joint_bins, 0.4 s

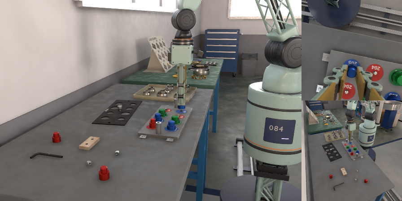R joints 61 24 138 0 18 24, 268 -429 871, 0 0 -100, 100 9 0, 22. Torso joints 37. Base. Camera 1432 -188 1218, -91 -30 -29, -31 95 -1

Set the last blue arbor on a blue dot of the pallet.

128 131 129 128 123 128 0 128 128 128 128
